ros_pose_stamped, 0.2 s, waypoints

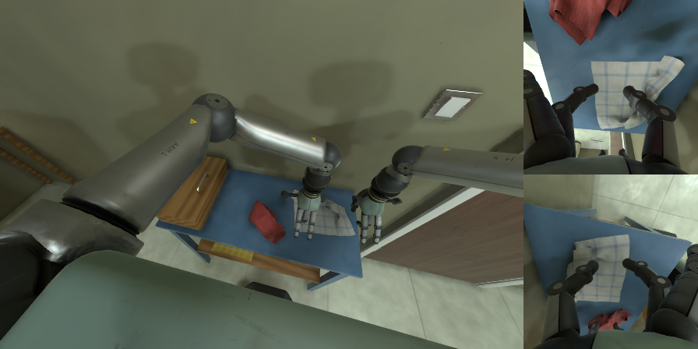R 499 -272 97, 0 0 -100, -96 -28 0, 35, tips 0 -27 145, 23 102 129, 0 25 146, -23 102 129. L 469 -70 94, -1 0 -100, 100 6 -1, 36, tips 0 28 145, 23 -103 129, 0 -26 146, -23 -103 129. Base. Camera 130 16 726, 60 14 -79, 23 -97 0
right_pose: {position: {x: 0.4992, y: -0.2724, z: 0.0973}, orientation: {x: -0.801, y: 0.599, z: 0.001, w: 0.000}}
right_gripper: {position: 0.0352}
right_thumb: {thumb_x: 0.0000, thumb_y: -0.0275, thumb_z: 0.1451}
right_index: {index_x: 0.0230, index_y: 0.1017, index_z: 0.1291}
right_middle: {middle_x: 0.0000, middle_y: 0.0255, middle_z: 0.1464}
right_ring: {ring_x: -0.0230, ring_y: 0.1023, ring_z: 0.1293}
left_pose: {position: {x: 0.4685, y: -0.0695, z: 0.0944}, orientation: {x: -0.687, y: -0.726, z: 0.003, w: 0.002}}
left_gripper: {position: 0.0363}
left_thumb: {thumb_x: 0.0000, thumb_y: 0.0280, thumb_z: 0.1446}
left_index: {index_x: 0.0230, index_y: -0.1028, index_z: 0.1290}
left_middle: {middle_x: 0.0000, middle_y: -0.0260, middle_z: 0.1463}
left_ring: {ring_x: -0.0230, ring_y: -0.1031, ring_z: 0.1288}
base: {forward: 0.0000, left: 0.0000, turn_left: 0.000}

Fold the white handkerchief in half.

right_pose: {position: {x: 0.4967, y: -0.2714, z: 0.0754}, orientation: {x: -0.809, y: 0.588, z: 0.002, w: 0.000}}
right_gripper: {position: 0.0359}
right_thumb: {thumb_x: 0.0000, thumb_y: -0.0272, thumb_z: 0.1449}
right_index: {index_x: 0.0230, index_y: 0.1017, index_z: 0.1296}
right_middle: {middle_x: 0.0000, middle_y: 0.0258, middle_z: 0.1465}
right_ring: {ring_x: -0.0230, ring_y: 0.1025, ring_z: 0.1294}
left_pose: {position: {x: 0.4659, y: -0.0702, z: 0.0730}, orientation: {x: -0.675, y: -0.737, z: 0.003, w: 0.002}}
left_gripper: {position: 0.0362}
left_thumb: {thumb_x: 0.0000, thumb_y: 0.0281, thumb_z: 0.1445}
left_index: {index_x: 0.0230, index_y: -0.1023, index_z: 0.1292}
left_middle: {middle_x: 0.0000, middle_y: -0.0268, middle_z: 0.1465}
base: {forward: -0.0001, left: -0.0002, turn_left: 0.000}
